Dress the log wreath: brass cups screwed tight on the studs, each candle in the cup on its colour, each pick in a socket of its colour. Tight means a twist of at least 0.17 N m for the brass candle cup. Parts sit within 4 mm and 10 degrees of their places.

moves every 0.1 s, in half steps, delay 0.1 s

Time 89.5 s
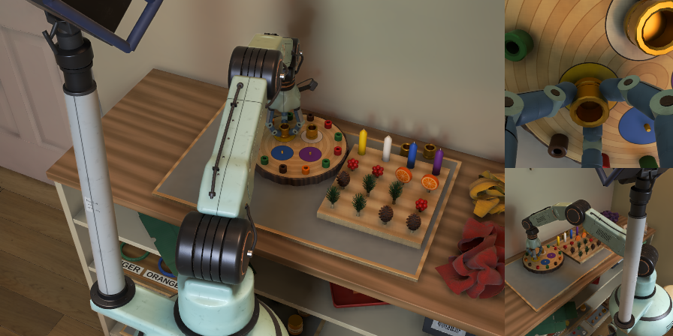C543 R511799614500600500495500400024t500480645i519508645m485513645e494698538

hold
Rt500516492i475493487m519482487
Rt500505498i491499497m506493497
Rt500499500i501501500m499500500
Rt500497500i502502500m497501500
R502500500t500495500i503503500m495502500
Rt500493500i505505500m492502500
Rt500494501i504505501m492501501
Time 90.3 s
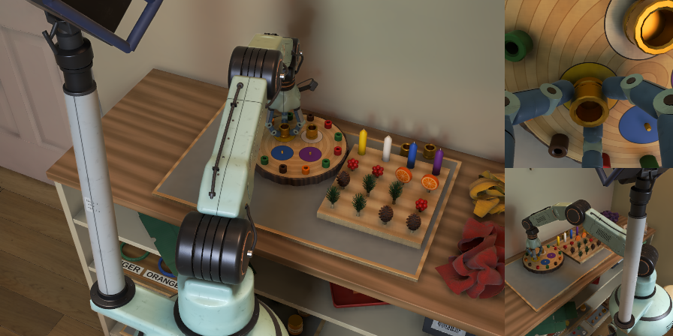C543 R512799614500600500494500400031t500477646i522509646m482515646e494698538

hold
Rm497499501
hold
R500494500i500501500
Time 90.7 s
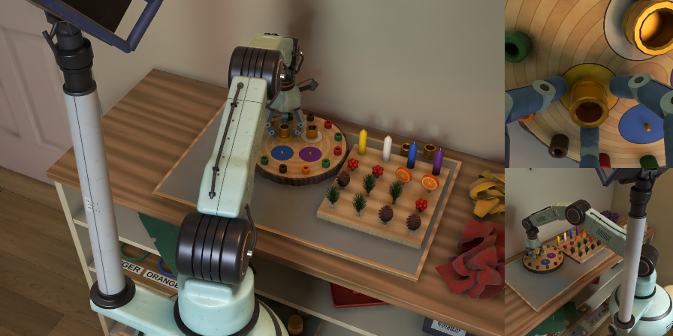C543 R512799614500600500494500400043t500471646i525514647m474515647e494698538

R500478500
R502462498500496500500
R514456498500468500500
R527462496500438500500
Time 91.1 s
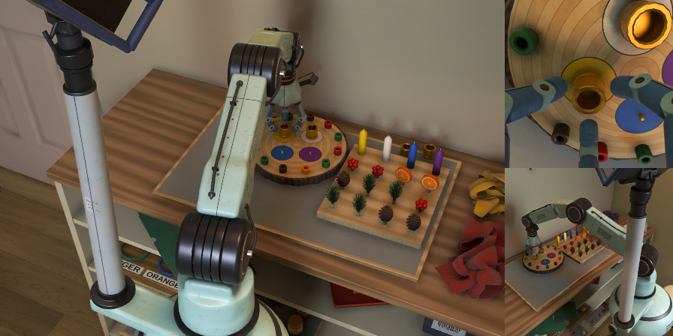C543 R512793614500600500498500400043t500471646i525515647m474515647e494696537

R535476495500420500500
R539488494500416500500
R537496496500414500500
R537500496500412498500
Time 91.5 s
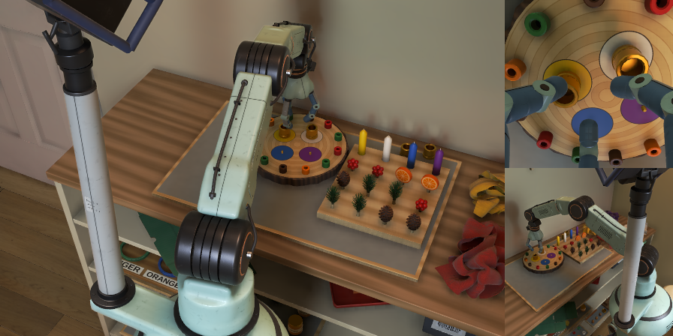C543 R520789613500600500555500416043t500471646i525515647m474515647e497694535

R539506496500412498500
R537510496500416500500
R531524495500432500500
R523538496500448500500
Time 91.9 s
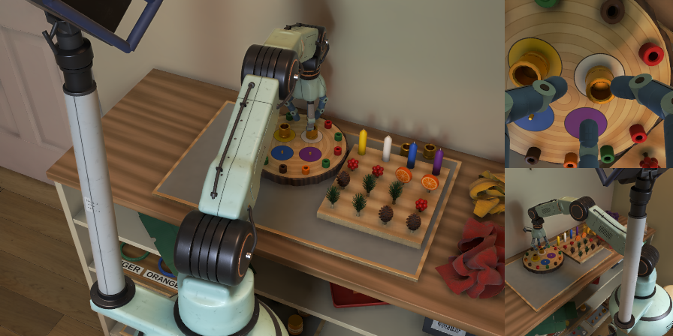C543 R527790612500600500591500459043t500471646i525515647m474515647e502696535

R512540500500470500500
R504534501
R500520500
R500506500
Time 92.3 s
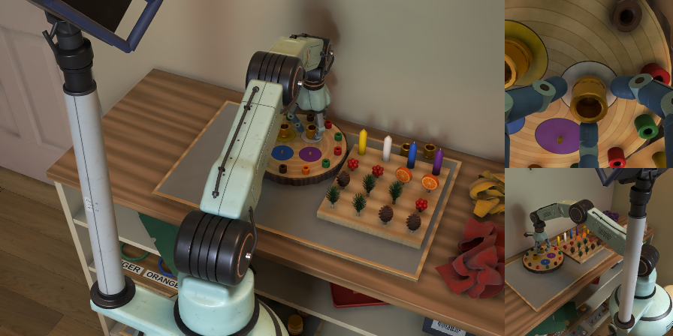C543 R530798611500600500599500483043t500471646i525515647m474515647e504701536

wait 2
Rt500503500i496498499m504498499
Rt500510497i487492495m514492495
Rt500504499i494497498m506497498
Rt500511496i486492494m514492494
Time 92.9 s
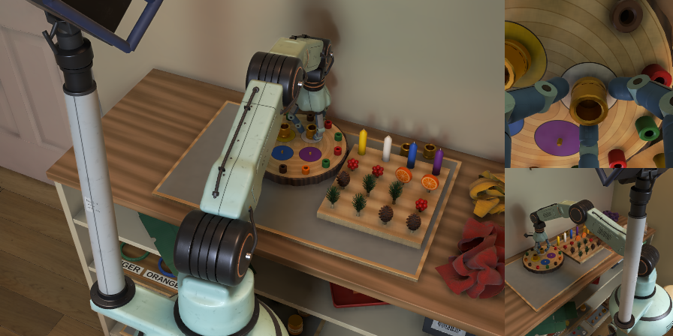C543 R530799612500600500598500482034t500474646i521512645m478512646e504701536

R500500500t500496502i505503502m496503502
Rt500495502i506503503m495503502
Rt500494502i507504503m494504502
Rt500497501i503502501m497502501
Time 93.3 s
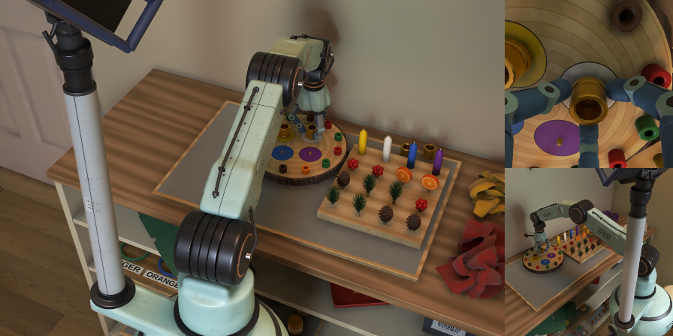C543 R530799611500600500598500482036t500474646i522513647m478513646e504701536

Rt500499500m499500500
Rt500506500i494497500m505497500
Ri495497500
R500500500500502500500t500506500i495497500
R500500500500506500500t500506500i494497500m505497500
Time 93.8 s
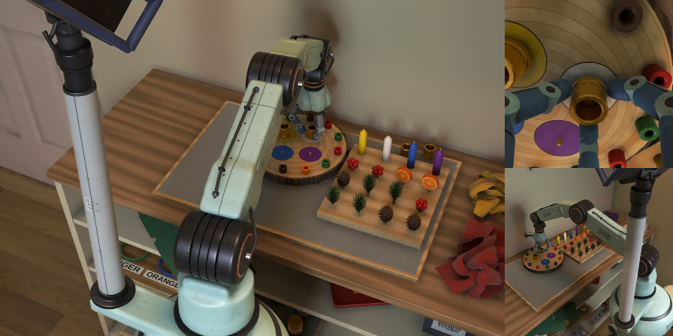C543 R530799611500600500598500482032t500477647i521512647m479512647e504701536

R500500500500514500500t500501500i495497500m503499500
R500502500500526500500t500505498i494496497m506497497
R500502500500536500500t500513494i484491491m515491492
R500502500500540500500t500520490i476487484m523485485
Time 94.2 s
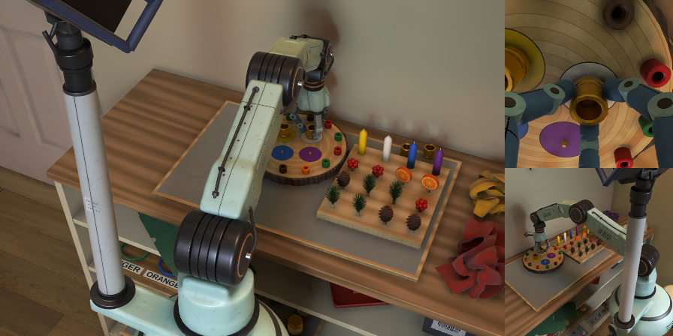C543 R530798612500600500597500475028t500478648i519511648m481512648e504701536

R500502500500556500500t500521489i474488483m523483484
R500502500500584500500i473489484
R500500500500590500500i472492484m519480486
R500500498500568500500i471496485m516476486
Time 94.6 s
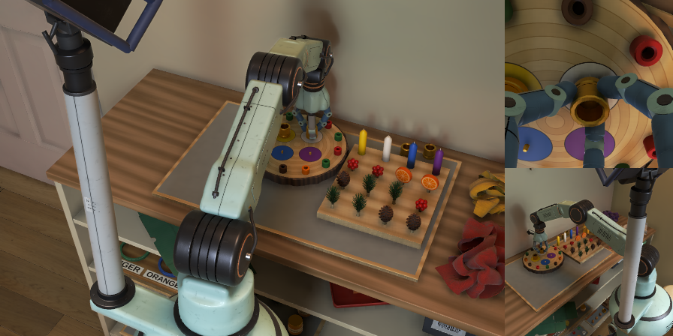C543 R530799612500600500573500432024t500480646i520504646m487516645e504701536

R500500498500542500500i471501486m514472486
Ri471504487m512469486
Ri471506487m511467485
Rt501520489i472508488m511466485
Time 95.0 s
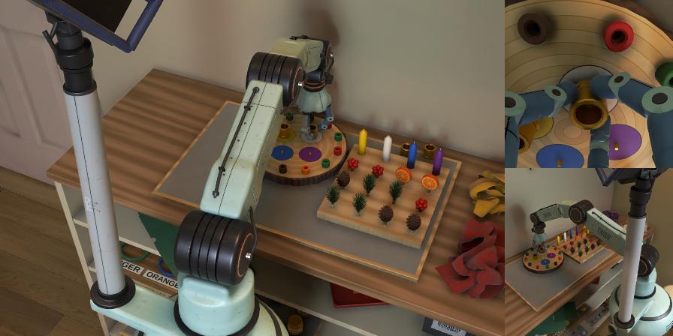C543 R531799612500600500547500412023t500481646i518499644m489519645e504702536

hold
R495500495500508500500t501522487i471508486m513463481
R494500497500520500500t501523487i470509486m515462480
R496500497500520500500t501523487i471510486
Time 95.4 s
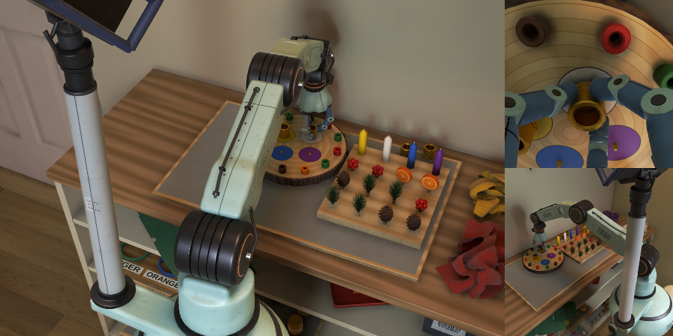C543 R531799612500600500545500411022t500481646i516500644m487519645e504701536

Rt501522488i471511487
R494500499500504500500
R494500499t501522488
hold
